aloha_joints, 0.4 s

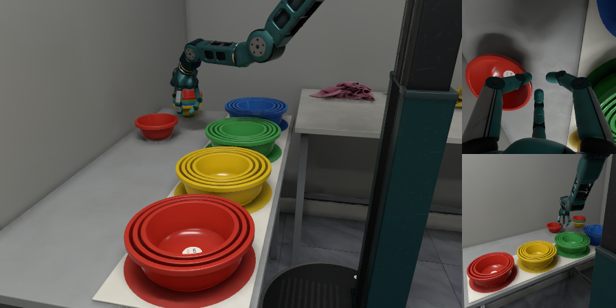R joints 22 33 56 -11 -46 -164, 597 -233 94, 7 -5 -100, -82 56 -9, 29, tips 0 -23 152, 20 11 152, -20 11 152. Torso joints 751. Base. Camera 119 992 495, 22 -89 -40, -97 -24 -1
[0.392, 0.582, 0.986, -0.199, -0.802, -2.857, 0.20, 0.000, -0.023, 0.152, 0.020, 0.011, 0.152, -0.020, 0.011, 0.152, 0.751, 0.000, 0.000, 0.000]

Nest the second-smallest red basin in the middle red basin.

[0.297, 0.581, 1.009, -0.194, -0.822, -2.865, 0.20, 0.000, -0.023, 0.153, 0.020, 0.012, 0.152, -0.020, 0.012, 0.152, 0.751, 0.000, 0.000, 0.000]
